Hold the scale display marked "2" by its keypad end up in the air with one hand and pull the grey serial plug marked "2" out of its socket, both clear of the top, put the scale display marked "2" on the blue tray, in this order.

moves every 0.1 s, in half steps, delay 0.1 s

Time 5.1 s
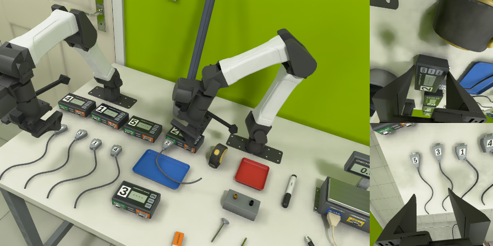C540 R411661422502600501592499461075 L524680441473595511458499409075

hold
hold
L503512503503498497460
L503512503503498497460
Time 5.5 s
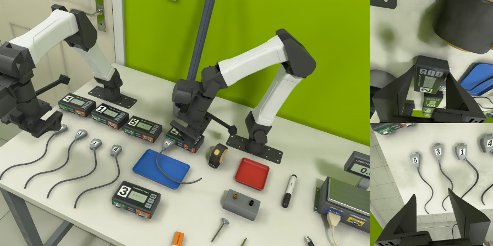C540 R411661422502600501592499461075 L524681441473596511458499409071

L505512504503498497460
L505512504503498497490
R503498500500502500477 L502506504501500498490
R522492495495512496500 L496486499499504502490
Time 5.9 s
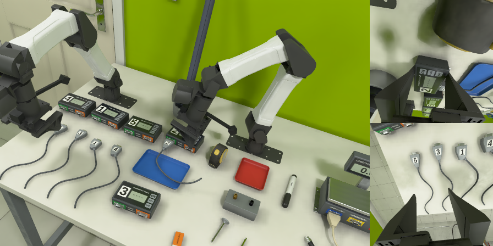C540 R411661422502600501592499461059 L524681441473596511458499409071

R549484491492524491500 L487456494496508505500
R580468491486536486500 L480416484489520507500
R610450495481546482500 L472378474484534510500
R628436499478552479500 L453370466480546515500
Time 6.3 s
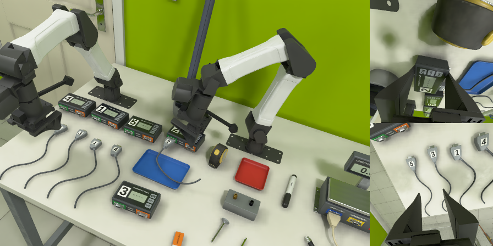C540 R416661422505600500588496453052 L524677440474596511455498411071

R632428503478554477500 L448388460478552518500
R632432510480556474500 L449420458475556515500
R628438514486556470500 L446448456473558514500
R624446522491556467500 L443462453471558513500
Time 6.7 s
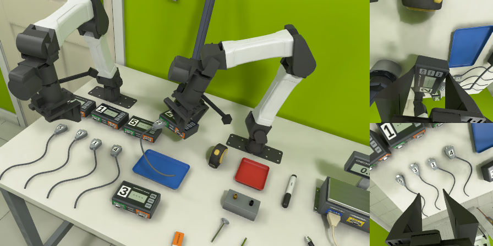C540 R436650424513598488574482435052 L515661435467594508436484425071

R622450525495554465500 L433464453470558517500
R618456527499554463500 L423456452469558521500
R615462530505552460500 L416450454468560523500
R611468529509550461500 L407444455467560525500
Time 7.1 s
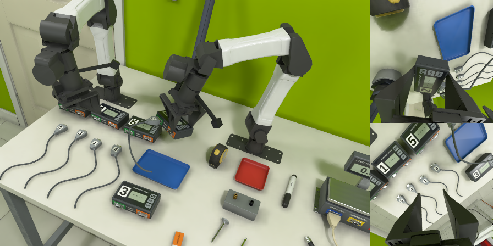C540 R450645429523596483557473422052 L510659430466594506422476442071

R608472529515548460500 L403442457467560527500
R602478530519546461500 L404440460466556529500
R598484531523542462500 L405438461466552529500
R589492537526540465500 L417442466471542526500
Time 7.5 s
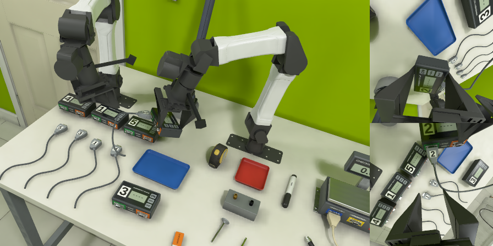C540 R466642435536592485534473410052 L500653424460592503412463470071

R579496536528534469500 L429448470478530523500
R563500534525526476500
R548498527517518483500
R533496517510510488500
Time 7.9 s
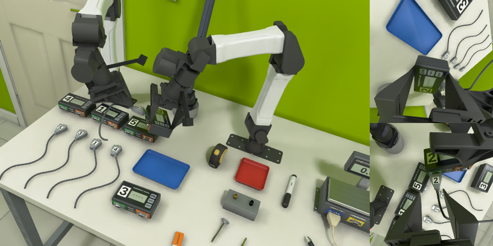C540 R476643441544590493521482404052 L494650422456590502411457483071

L469472490
hold
hold
hold
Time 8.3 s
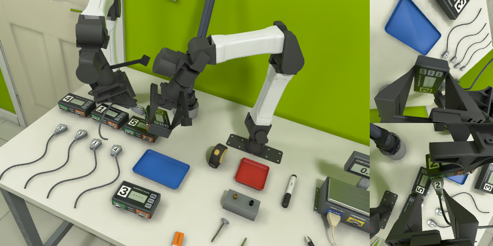C540 R477643441546589494518484403052 L494650422457590502411457484071

R507496504
R512498495494502495500
R523502475485504490500
R535510461477506487500
R544522459474504484500
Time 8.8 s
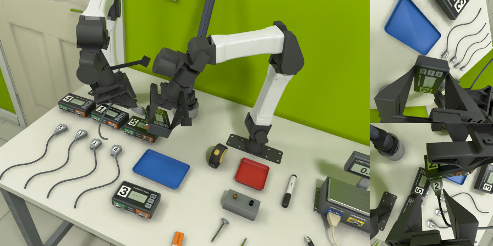C540 R478644440546588491517481403052 L494650422456590502411457485071

R542532467
R531540481489500491500
R518538491498500496500
R509524495
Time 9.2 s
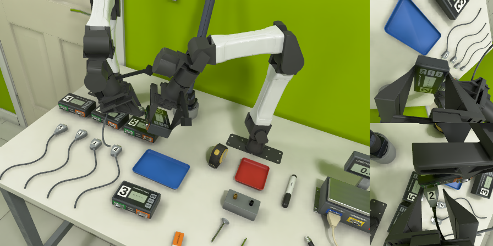C540 R482650438549586486516476404052 L494650422456590502411457485071

hold
hold
hold
hold
